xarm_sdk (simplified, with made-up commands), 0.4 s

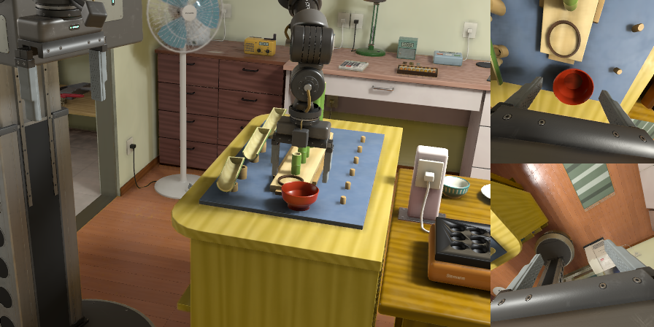R 453 -358 367, 0 0 -100, 0 -100 0, 110. L 548 209 87, -1 0 -100, 96 28 -1, 102. Base. Camera 1111 -947 629, -48 79 -38, 85 53 3
right.set_servo_cartesian([453.5, -357.8, 367.5, 180.0, 0.0, 0.0])
right.set_gripper_position(850)
left.set_servo_cartesian([547.6, 209.4, 87.4, -179.6, -0.4, 106.4])
left.set_gripper_position(790)
base.move(0.0, 0.0, 0.0)

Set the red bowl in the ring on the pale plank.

right.set_servo_cartesian([453.5, -357.5, 367.3, 180.0, 0.0, 0.0])
left.set_servo_cartesian([554.4, 198.8, 81.9, -179.9, -0.2, 106.4])
base.move(-0.1, 0.0, 0.0)
